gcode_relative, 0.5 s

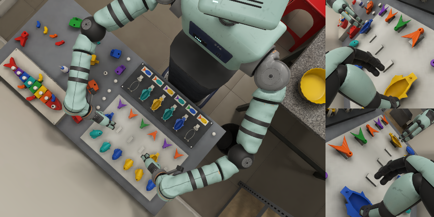R 588 -138 868, -1 1 -100, 0 100 1, 49, tips 13 8 104, 20 70 106, 5 69 105. L 592 137 868, -1 0 -100, -6 100 0, 49, tips 13 -9 105, 20 -70 105, 5 -70 105. Base. Camera 450 72 1838, -7 -6 -100, -66 75 0

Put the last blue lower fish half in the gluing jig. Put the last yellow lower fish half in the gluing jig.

T1 G91 G1 X17.3 Y-11.4 Z-5.8 A0.0 B0.0 C0.0 S48.9
T2 G91 G1 X15.7 Y1.7 Z-7.1 A0.1 B-0.3 C-0.1 S48.8
